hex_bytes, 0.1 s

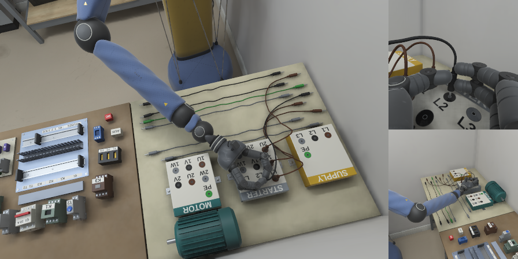R 162 754 136, 76 5 -65, -65 -8 -76, 2, tips 0 -13 158, 15 11 160, -15 12 160. Camera 846, -8 92 39, 100 9 0

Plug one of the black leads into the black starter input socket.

7F08047F3800800800FFF800800800800800800800800800
